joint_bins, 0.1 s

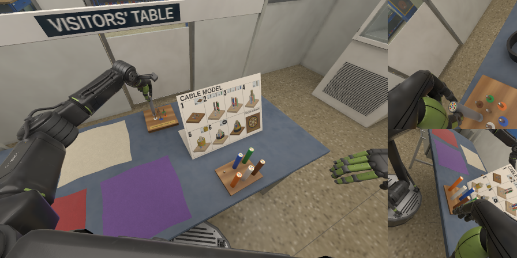R joints 48 106 -59 102 136 -79 -94, 280 -452 1001, 0 0 -100, 9 100 0, 96, tips 15 -12 123, 21 106 124, 4 106 125, -13 107 122, -28 104 102. L joints 70 37 -63 63 55 -62 24, 676 289 945, -1 0 -100, -100 0 1, 7, tips 17 -31 124, 17 -61 125, 6 -45 62, -10 -43 56, -22 -42 50. Torso joints 440. Base. Head 5 50. Camera 99 5 1405, 64 6 -77, 9 -100 0

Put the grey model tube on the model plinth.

128 128 128 128 128 128 128 255 128 128 128 128 128 128 128 128 128 128 128 128 128 128 128 127 128 128 128 128 129 128 0 128 128 128 128 128 128 128 128 128 128 128 128 128 128 128 128 128 128 128 128 128
